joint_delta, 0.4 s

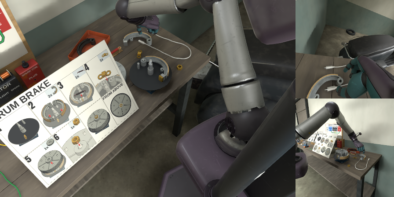R joints 10 54 38 74 -73 78 145, 673 -5 85, 29 -2 -96, -8 -100 -1, 28, tips 15 17 124, 15 76 126, 6 44 74, -10 40 66, -22 39 59. Torso joints 637. Base. Camera -120 406 843, 50 -26 -82, -47 -89 0

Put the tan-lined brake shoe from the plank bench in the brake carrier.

R427640469234619727638499t500500500i501500500m500500499r500500500l500500500 B500500500
